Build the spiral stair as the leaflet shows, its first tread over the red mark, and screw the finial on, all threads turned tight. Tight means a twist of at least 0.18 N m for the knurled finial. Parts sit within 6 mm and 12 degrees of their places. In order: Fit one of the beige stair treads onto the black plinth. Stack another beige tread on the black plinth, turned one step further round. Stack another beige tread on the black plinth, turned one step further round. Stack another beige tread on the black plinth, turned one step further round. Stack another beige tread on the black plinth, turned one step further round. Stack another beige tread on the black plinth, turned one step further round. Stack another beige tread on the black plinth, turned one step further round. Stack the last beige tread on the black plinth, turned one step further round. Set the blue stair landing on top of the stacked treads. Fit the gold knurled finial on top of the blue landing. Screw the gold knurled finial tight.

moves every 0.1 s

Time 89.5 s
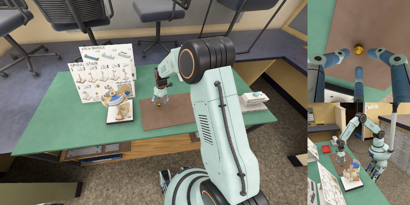C554 R512664372500600500506500400040t500472646i524514646m476514646e531542311

hold
R500502500t500504500i496497500m503498500
R499511500
R498521500t500504500i496498500m503498500
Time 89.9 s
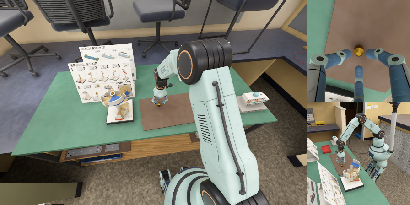C554 R512667372500600500506500400034t500475646i521512646m478513646e531543312

R498525500t500504500i496498500m503498500
R499523500t500504500i496498500m503498500
R500514500t500504500i496498500m503498500
Rt500504500i501500500m503498500
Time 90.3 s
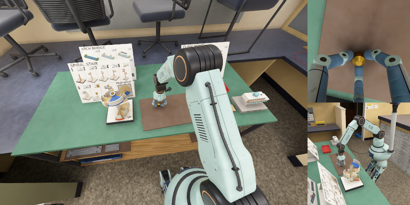C554 R511675372500600500507500400025t500480646i517510647m481511646e529549315

Rt500504500i501500500m503498500
Rt500499500m504498500
Rt500502499i496498499m502498499
R500498500t500505498i493496497m505497497
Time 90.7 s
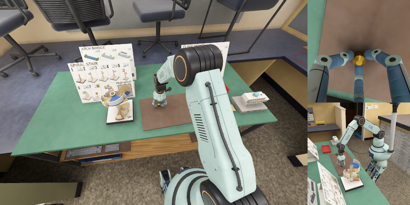C554 R511675372500600500506500400023t500481646i518510647m483510647e529549315

R500486500t500505498
R499472500m506497497
R493457498500499500500t500505498i493496497m507496497
R485448496500497500500t500506497i492495496m508496496
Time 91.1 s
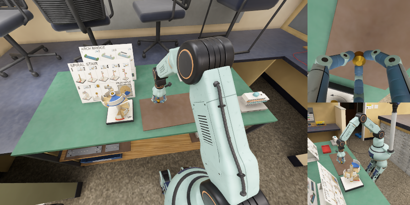C554 R509661371500600501508501400022t500482646i517510646m483510646e530542310

R474449494499494500500t500507497i491495496m509495496
R464453493499492500500i490494495m510495495
R458456492500492500500t500507497
R458456492500492500500
